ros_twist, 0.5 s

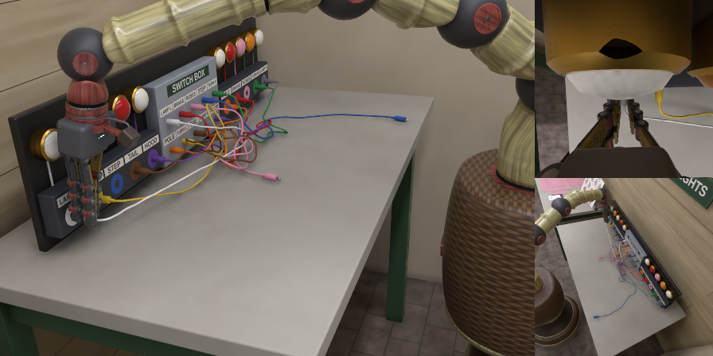R 762 447 873, 19 0 -98, 2 -100 0, 13. Base. Camera 127 1161 1331, 35 -84 -42, -93 -37 -4

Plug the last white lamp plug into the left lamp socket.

twist: {linear: {x: 0.016, y: -0.001, z: 0.008}, angular: {x: 0.01, y: -0.11, z: 0.01}}
gripper: {position: 0.007}
cmd_vel: {linear: {x: 0.000, y: 0.000}, angular: {z: 0.000}}
